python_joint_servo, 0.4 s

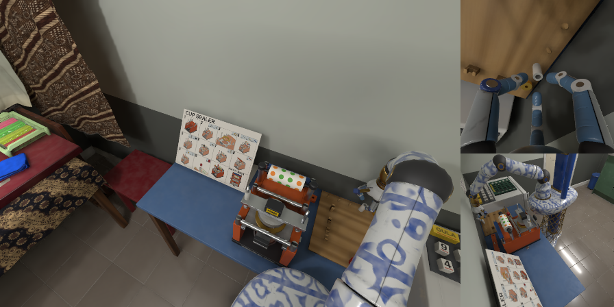R joints 19 60 -7 71 5 41 -17, 619 -246 841, 11 -9 -99, 98 -15 12, 36, tips 0 -26 147, 22 13 147, -23 13 147. Torso joints 579. Base. Camera 17 176 1605, 66 21 -72, 31 -95 0
arm.servo_j([0.327, 1.053, -0.124, 1.241, 0.096, 0.718, -0.293])
arm.gripper.move(0.036)
arm.move_thumb(0.000, -0.026, 0.147)
arm.move_index(0.022, 0.013, 0.147)
arm.move_middle(-0.023, 0.013, 0.147)
torso.move(0.579)
base.move(0.000, 0.000, 0.000)

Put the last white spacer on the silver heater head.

arm.servo_j([0.330, 1.117, -0.120, 1.205, 0.098, 0.690, -0.291])
arm.gripper.move(0.023)
arm.move_thumb(0.000, -0.020, 0.147)
arm.move_index(0.017, 0.010, 0.147)
arm.move_middle(-0.017, 0.009, 0.147)
